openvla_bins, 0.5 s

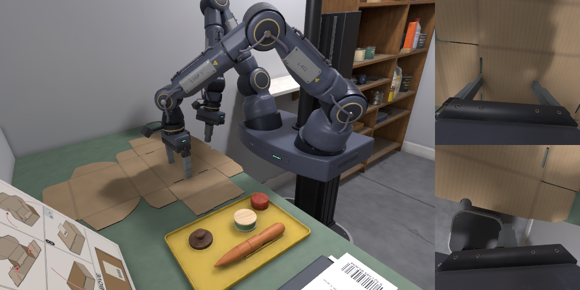R -40 -24 1041, -12 94 32, -80 -28 53, 0. L -123 68 820, 7 91 41, -57 -30 77, 110. Base. Camera 1205, -6 -90 -43

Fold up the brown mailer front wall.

111 131 122 128 125 128 0 128 133 131 137 123 133 255 128 128 128
